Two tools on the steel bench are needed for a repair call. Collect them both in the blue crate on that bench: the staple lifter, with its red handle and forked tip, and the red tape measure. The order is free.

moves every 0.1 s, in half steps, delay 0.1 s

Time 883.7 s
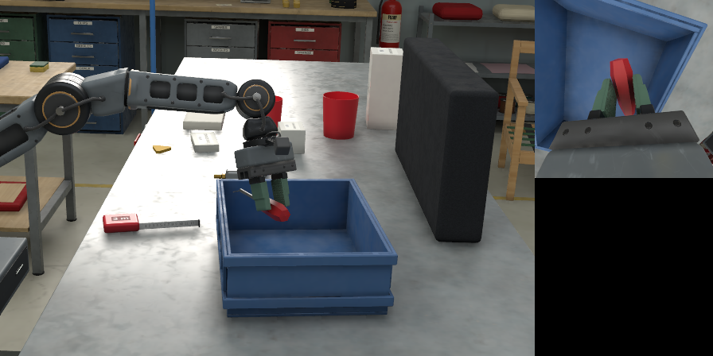C518 R505630604520592467414500449029e410588615

hold
hold
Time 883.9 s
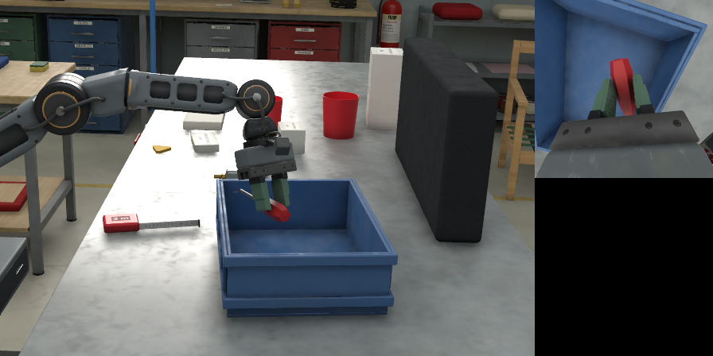C518 R505630604520592467414500449029e410588615

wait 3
R503522500
R508542503501500501500
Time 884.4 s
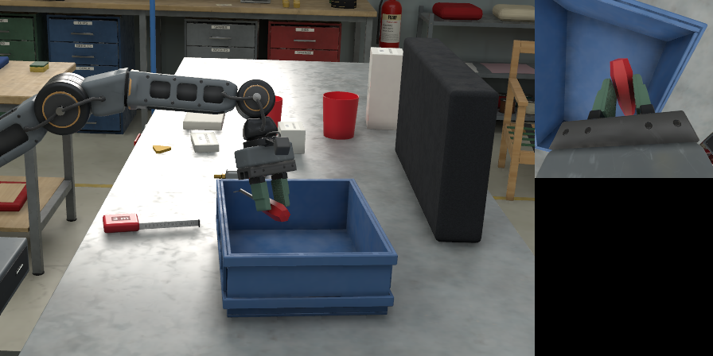C518 R505630604520592467414500449029e410588615

R514560503
R516570502
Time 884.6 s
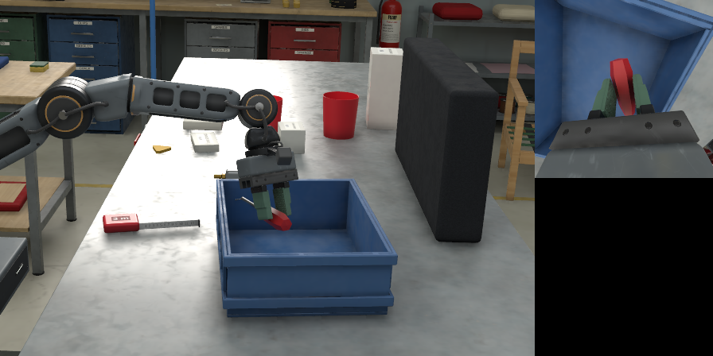C518 R506636604519593467414500449029e411590615

R516580499
R516580499
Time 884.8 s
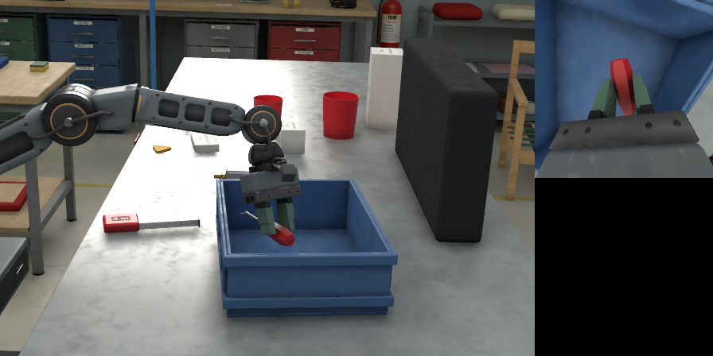C518 R508644604519593467414500449029e413593615

R514578500
R511568500
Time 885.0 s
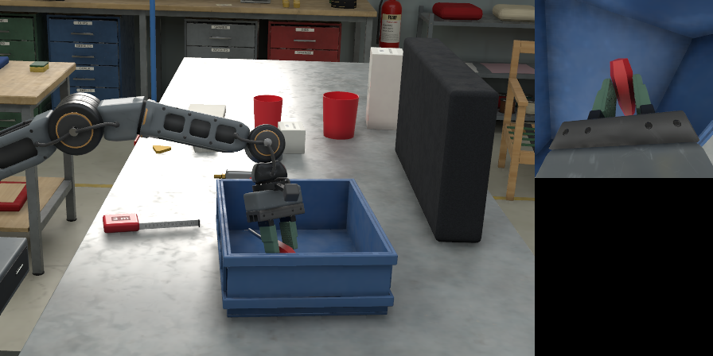C518 R509653604519593467414500449029e415597615

R508554500
R507538499
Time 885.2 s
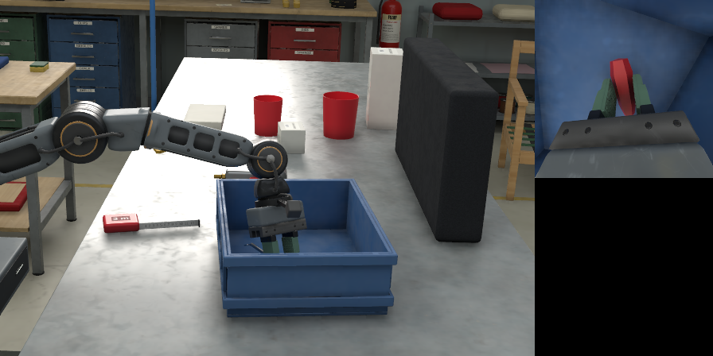C518 R511660604519593467414500449029e417601615

R506528500
R503524500
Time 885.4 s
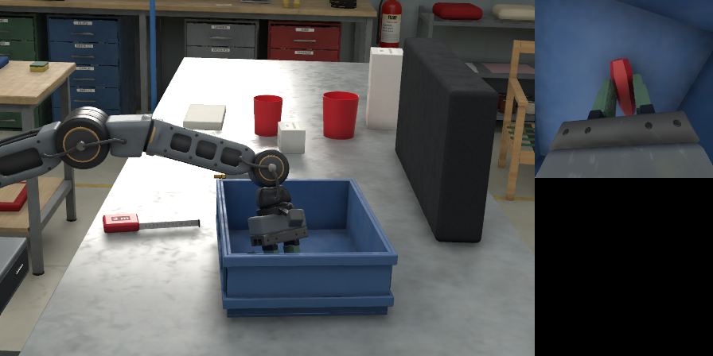C518 R511664604519593467414500449029e418604615

R501512501
hold
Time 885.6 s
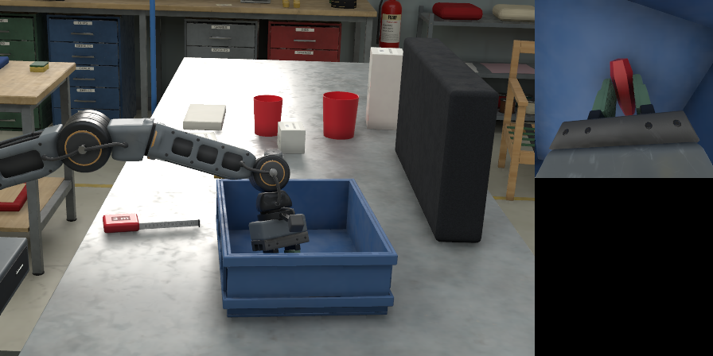C518 R512665604520592467414500449029e419605615

R500506500
hold
R500502500
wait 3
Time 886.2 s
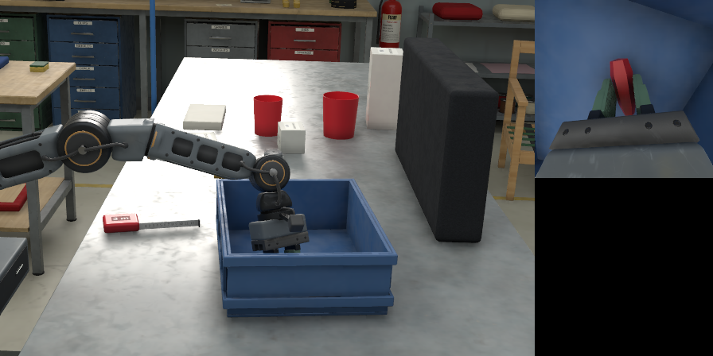C518 R512665604519592467414500449029e419606615

R500502500500500500540
R500504500500500500540
R500504500500500500540
R500506500500500500540
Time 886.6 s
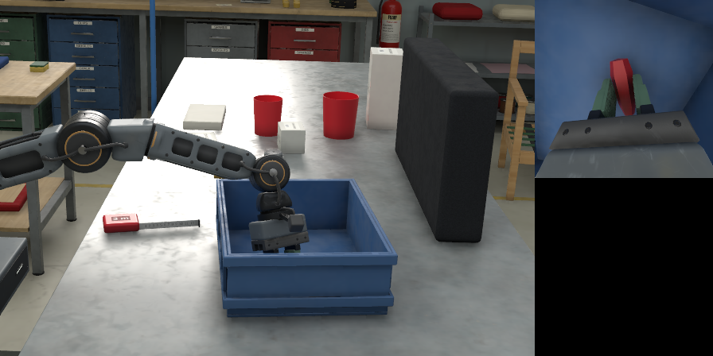C518 R512665604520592467414500449029e419606615

R500504500500500500540
R500502500500500500540
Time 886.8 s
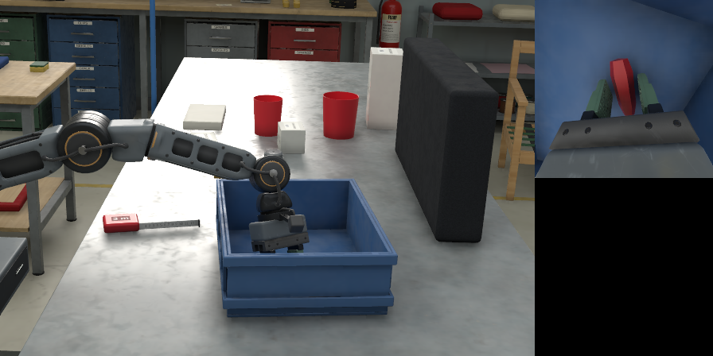C518 R512666604520592467414500449046e419606615

R500502500500500500533
hold
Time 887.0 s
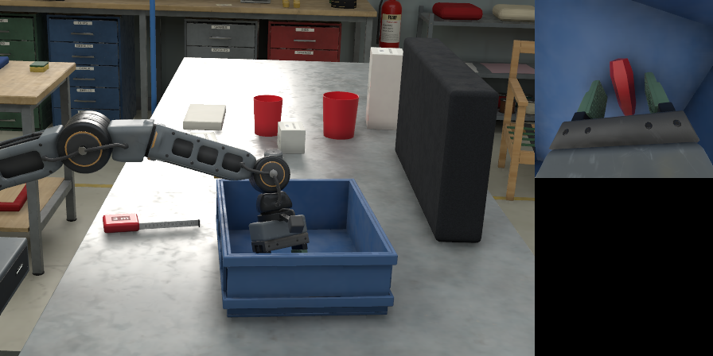C518 R512666604519592467414500449064e419606615

hold
hold
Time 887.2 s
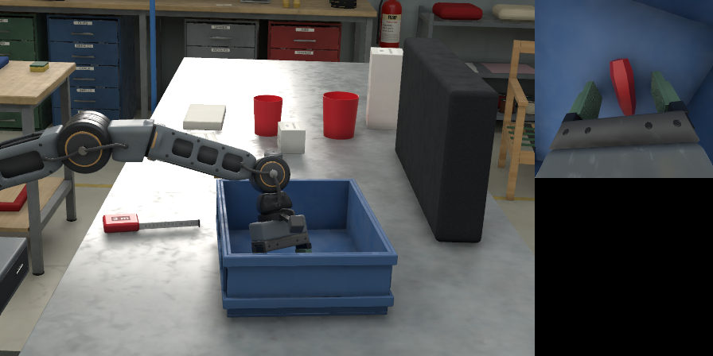C518 R512666604519592467414500449082e419606615

hold
hold
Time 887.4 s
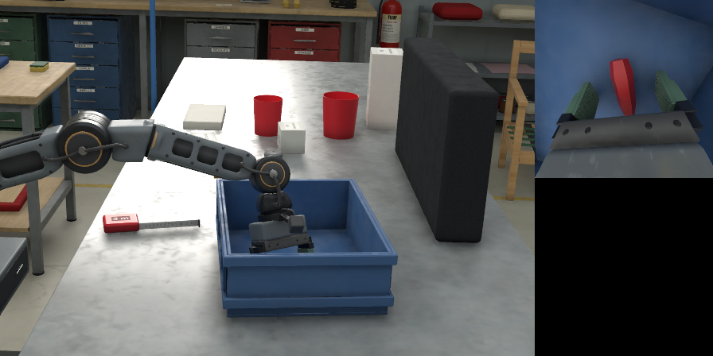C518 R512666604519592467414500449088e419606615

R499500499
hold
R500500500
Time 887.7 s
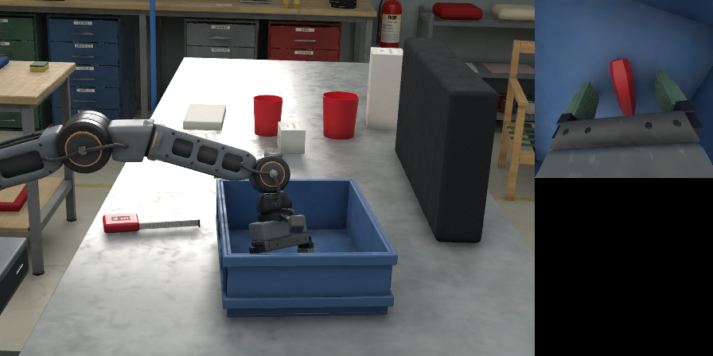C518 R512666604519592467414500449088e419606615

R499500501
R499498501
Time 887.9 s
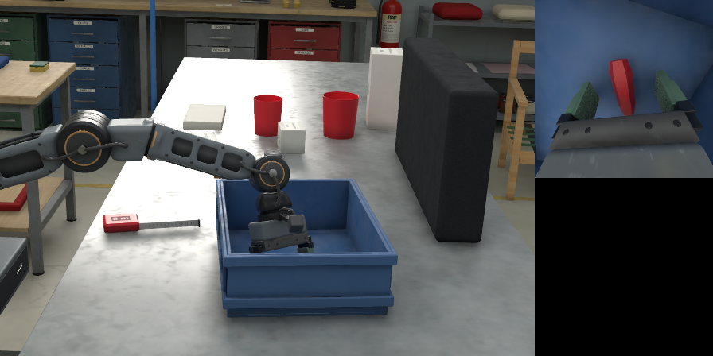C518 R512665604519592467414500449088e419606615

R497484500
R494468500
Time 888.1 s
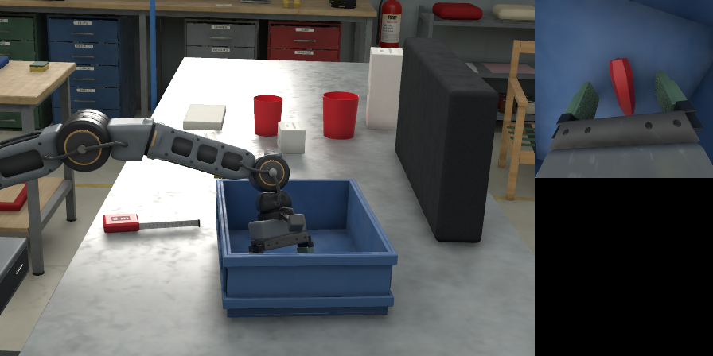C518 R512665604519592467414500449088e419605615

R489442500
R483420500
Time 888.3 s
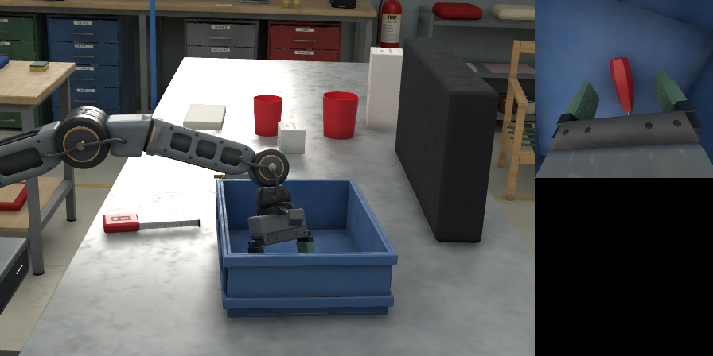C518 R511661604520592467414500449088e418603615

R476404504500498500500
R469402511501496501500
